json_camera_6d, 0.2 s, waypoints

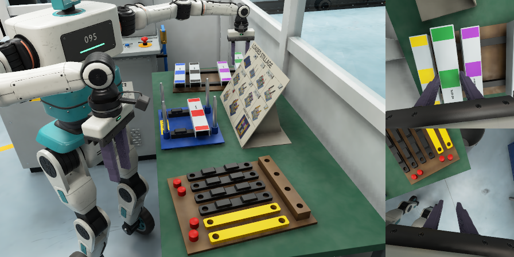R -176 101 775, 4 84 55, -35 52 -78, 38. L 243 -345 1656, 4 84 55, -100 4 0, 56. Base. Camera 1539, -4 -84 -55
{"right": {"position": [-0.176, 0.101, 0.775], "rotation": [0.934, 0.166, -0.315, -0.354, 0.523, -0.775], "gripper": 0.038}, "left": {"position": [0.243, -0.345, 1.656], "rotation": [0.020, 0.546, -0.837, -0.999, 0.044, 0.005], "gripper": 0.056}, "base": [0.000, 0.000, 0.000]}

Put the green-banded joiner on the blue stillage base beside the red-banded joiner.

{"right": {"position": [-0.176, 0.101, 0.775], "rotation": [0.934, 0.165, -0.316, -0.354, 0.523, -0.775], "gripper": 0.038}, "left": {"position": [0.243, -0.345, 1.655], "rotation": [0.020, 0.546, -0.838, -0.999, 0.044, 0.005], "gripper": 0.046}, "base": [0.000, 0.000, 0.000]}
